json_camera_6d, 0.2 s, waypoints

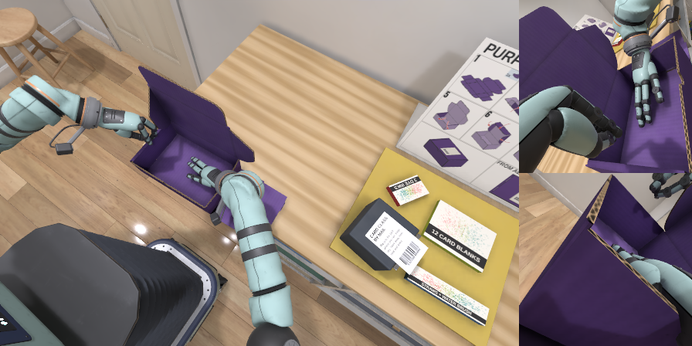R -135 33 697, -14 32 94, -68 -72 14, 24, tips 47 87 62, 23 120 82, 6 128 86. L -268 -81 603, 22 34 91, -97 20 15, 0, tips 10 -39 101, 19 -39 104, 3 -43 106. Base. Camera 1440, 1 -38 -93
{"right": {"position": [-0.135, 0.033, 0.697], "rotation": [-0.721, 0.617, -0.316, -0.679, -0.721, 0.141], "gripper": 0.024, "thumb": [0.047, 0.087, 0.062], "index": [0.023, 0.120, 0.082], "middle": [0.006, 0.128, 0.086]}, "left": {"position": [-0.268, -0.081, 0.603], "rotation": [0.132, 0.917, -0.375, -0.967, 0.202, 0.154], "gripper": 0.000, "thumb": [0.010, -0.039, 0.101], "index": [0.019, -0.039, 0.104], "middle": [0.003, -0.043, 0.106]}, "base": [0.000, 0.000, 0.000]}

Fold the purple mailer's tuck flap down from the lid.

{"right": {"position": [-0.133, 0.038, 0.707], "rotation": [-0.730, 0.605, -0.318, -0.673, -0.717, 0.180], "gripper": 0.009, "thumb": [0.047, 0.088, 0.062], "index": [0.023, 0.120, 0.082], "middle": [-0.003, 0.113, 0.099]}, "left": {"position": [-0.233, -0.063, 0.628], "rotation": [0.184, 0.909, -0.373, -0.971, 0.228, 0.077], "gripper": 0.000, "thumb": [0.009, -0.038, 0.101], "index": [0.020, -0.041, 0.105], "middle": [0.003, -0.043, 0.106]}, "base": [0.000, 0.000, 0.000]}
